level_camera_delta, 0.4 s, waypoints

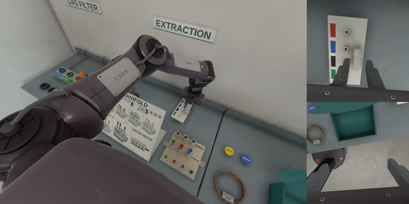R 566 247 -121, 0 100 0, 81 0 -59, 110. L 204 637 461, 0 100 0, 83 0 -55, 29. Base. Head 36 52. Camera 724, 0 79 61, 100 0 0

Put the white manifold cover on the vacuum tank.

R500500500500500500500 L497534501501500499500 B500500500 E500500
